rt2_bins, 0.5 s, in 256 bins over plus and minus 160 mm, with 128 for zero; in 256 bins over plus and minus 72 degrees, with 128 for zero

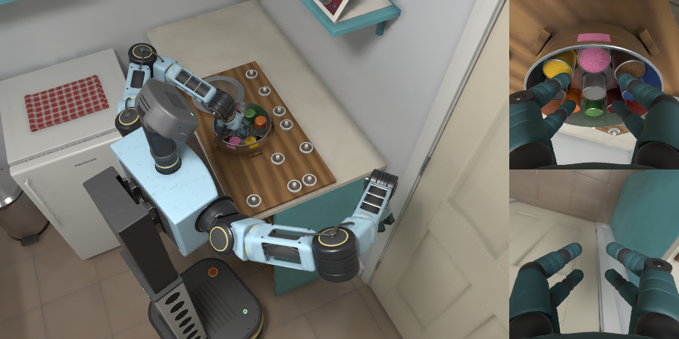R 482 -379 149, 10 0 -99, 0 100 0, 26, tips 19 -21 131, 19 21 131, -19 21 131, -19 -21 131. L 410 212 110, 30 16 -94, -49 87 0, 51, tips 19 33 131, 19 -34 131, -19 -31 131, -19 31 131. Base. Camera -180 -681 1337, 35 47 -81, 77 -64 -4

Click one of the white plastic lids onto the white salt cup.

0 128 128 128 128 128 128 195 128 128 128 128 128 128 128 128 128 128 128 128 128 128 135 128 129 128 141 128 128 128 128 128 128 128 128 128 128 128 128 128 128 128
